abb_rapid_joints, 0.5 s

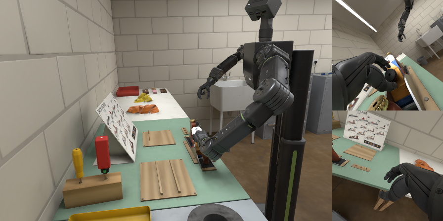R joints 51 101 -84 138 52 -22 58, 347 -282 1027, -3 38 -93, 100 9 0, 32, tips 12 17 104, 20 62 105, 5 62 106, -8 34 56, -18 34 49. L joints 33 71 -83 87 6 57 40, 373 246 921, 18 -68 -71, -23 67 -71, 41, tips 12 -13 104, 20 -66 105, 5 -66 105, -8 -34 55, -18 -33 49. Torso joints 843. Base. Camera 381 1232 1357, 15 -95 -27, -99 -14 -3
T_ROB_R: MoveAbsJ [51.3,101.5,-84.1,137.7,52.1,-22.5,57.9], vmax, fine, tool0;
T_ROB_R: g_MoveTo 32.4;
T_ROB_R: Set_thumb [12.5,16.7,104.3];
T_ROB_R: Set_index [19.8,61.6,105.3];
T_ROB_R: Set_middle [5.1,61.7,105.6];
T_ROB_R: Set_ring [-8.4,34.2,55.5];
T_ROB_R: Set_little [-18.5,33.7,49.3];
T_ROB_L: MoveAbsJ [33.0,70.6,-82.6,87.3,5.9,56.7,40.3], vmax, fine, tool0;
T_ROB_L: g_MoveTo 40.5;
T_ROB_L: Set_thumb [12.2,-13.1,104.3];
T_ROB_L: Set_index [19.9,-66.0,105.0];
T_ROB_L: Set_middle [5.2,-66.4,104.9];
T_ROB_L: Set_ring [-8.5,-33.9,55.4];
T_ROB_L: Set_little [-18.0,-33.1,49.0];
Set_torso [843.1];
Set_base [0.0,0.0,0.0];

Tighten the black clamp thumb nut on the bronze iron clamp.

T_ROB_R: MoveAbsJ [51.3,101.3,-84.1,137.6,52.1,-22.6,58.0], vmax, fine, tool0;
T_ROB_R: g_MoveTo 32.8;
T_ROB_R: Set_thumb [11.7,16.4,104.3];
T_ROB_R: Set_index [19.8,61.1,105.3];
T_ROB_R: Set_middle [5.0,61.6,105.5];
T_ROB_R: Set_ring [-8.4,34.2,55.6];
T_ROB_R: Set_little [-18.0,33.4,48.4];
T_ROB_L: MoveAbsJ [19.5,79.6,-76.8,110.4,65.1,25.2,31.0], vmax, fine, tool0;
T_ROB_L: g_MoveTo 40.8;
T_ROB_L: Set_thumb [12.4,-13.8,104.3];
T_ROB_L: Set_index [19.8,-66.1,104.8];
T_ROB_L: Set_middle [5.2,-66.5,104.9];
T_ROB_L: Set_little [-17.7,-33.1,48.8];
